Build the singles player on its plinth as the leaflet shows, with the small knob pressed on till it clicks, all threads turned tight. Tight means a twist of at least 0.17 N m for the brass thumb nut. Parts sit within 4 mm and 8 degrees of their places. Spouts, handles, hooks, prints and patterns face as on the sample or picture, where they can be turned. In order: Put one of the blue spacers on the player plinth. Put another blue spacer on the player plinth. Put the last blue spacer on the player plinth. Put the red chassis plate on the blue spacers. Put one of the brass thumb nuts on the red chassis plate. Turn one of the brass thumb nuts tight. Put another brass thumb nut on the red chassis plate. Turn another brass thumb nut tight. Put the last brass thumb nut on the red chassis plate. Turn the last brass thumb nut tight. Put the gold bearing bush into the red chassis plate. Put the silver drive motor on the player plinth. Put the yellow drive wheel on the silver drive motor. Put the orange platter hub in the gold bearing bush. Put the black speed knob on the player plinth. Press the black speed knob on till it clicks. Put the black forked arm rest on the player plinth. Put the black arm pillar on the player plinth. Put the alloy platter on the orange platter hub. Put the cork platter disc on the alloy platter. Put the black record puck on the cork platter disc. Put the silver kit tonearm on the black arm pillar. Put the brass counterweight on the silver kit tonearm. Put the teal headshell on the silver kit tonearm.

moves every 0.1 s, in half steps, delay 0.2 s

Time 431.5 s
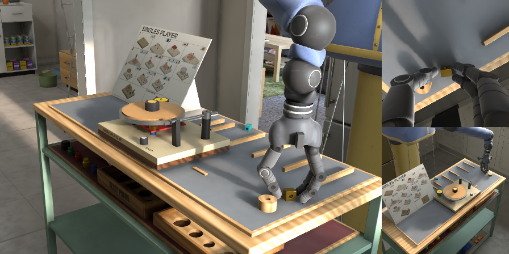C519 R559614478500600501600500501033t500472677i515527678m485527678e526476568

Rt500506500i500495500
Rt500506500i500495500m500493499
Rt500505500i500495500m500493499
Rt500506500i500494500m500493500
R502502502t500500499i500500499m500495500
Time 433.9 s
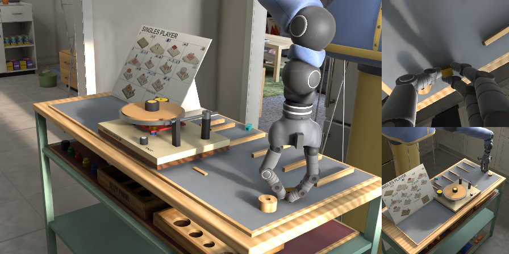C519 R559614478500600501600500501006t500483675i515520678m485502675e526477568

R499438508500496500500t500519491i500479491m500494497
R497418517500488500500t500516494i500481493m500497499
R489420532500478500500t500519492i500479492m500494498e482436527
R483440547500468500500t500522490i500477490m500491496e477440534
R482460551502464500500t500524488i500474488m500489494
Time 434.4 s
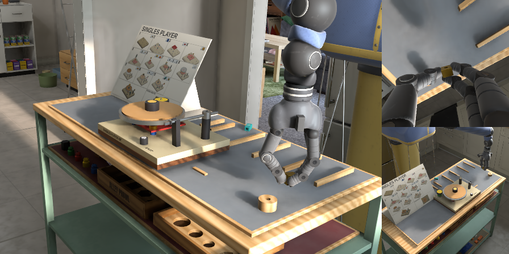C519 R558603480500600501600500505006t500483675i515520678m485503675e523468571

R481476549502464500500
R481484549502464500500t500524488i500473488m500489495
R482486551502464500500
R482486551502462500500
R480488552502464500500e479472536
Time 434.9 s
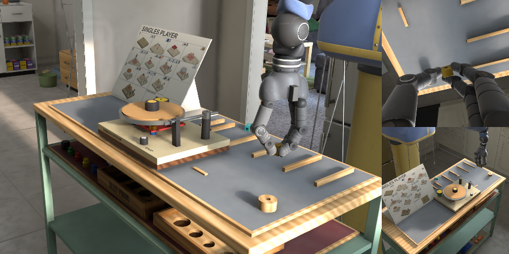C519 R553593493500600501593500537006t500483675i515520678m485503675e516455581

R482488551502464500500e481470535
R482486551500464500500e481472537
R482488551500464500500e481474537
R481488549502464500500
R481488549502464500500
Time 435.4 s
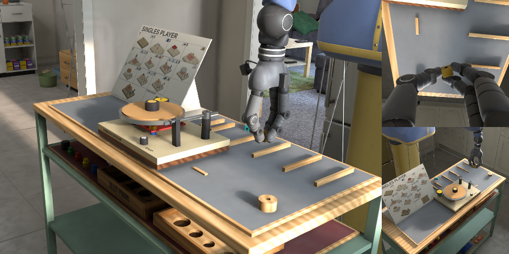C519 R547590507499600501575500567006t500483675i515520678m485503675e510446592

R482486551502464500500
R482486551502464500500m500490496
R484488551500464500500
R484488551500464500500e489476536
R482488551502466500500
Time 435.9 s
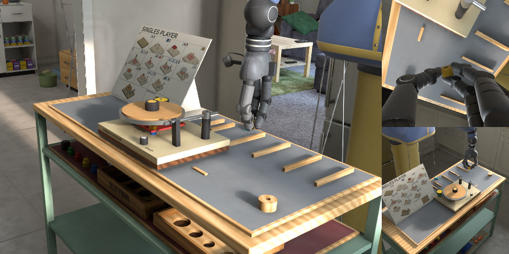C519 R541587521499600502548499588006t500483675i515520678m485503675e506438603

R481486549502464500500e477496546
R480488552502464500500e466510556
R480488552500464500500e474504553
R482488551500464502500e481492547
R484488551502464502500e477502550
